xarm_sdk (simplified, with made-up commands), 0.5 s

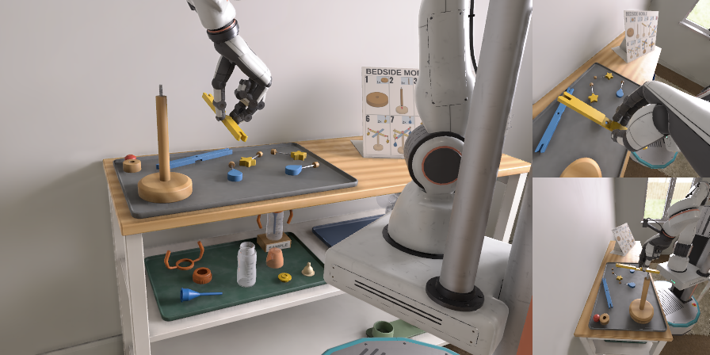R 535 131 192, 29 10 -95, -33 -92 -20, 16, tips 21 46 177, 34 83 178, 10 83 178, -14 60 80, -31 59 73. Camera -208 819 431, 62 -69 -36, -73 -68 4
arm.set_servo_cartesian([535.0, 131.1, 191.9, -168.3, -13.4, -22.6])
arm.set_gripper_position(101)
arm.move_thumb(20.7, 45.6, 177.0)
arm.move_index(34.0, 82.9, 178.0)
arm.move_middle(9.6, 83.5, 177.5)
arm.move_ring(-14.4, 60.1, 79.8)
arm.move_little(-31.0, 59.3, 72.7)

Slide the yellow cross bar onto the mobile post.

arm.set_servo_cartesian([554.9, 152.4, 220.7, -173.0, -16.6, -4.5])
arm.set_gripper_position(8)
arm.move_thumb(26.7, 82.6, 163.0)
arm.move_index(30.6, 65.8, 171.6)
arm.move_middle(7.6, 66.5, 169.5)
arm.move_ring(-14.7, 60.5, 79.4)
arm.move_little(-30.4, 59.2, 72.6)
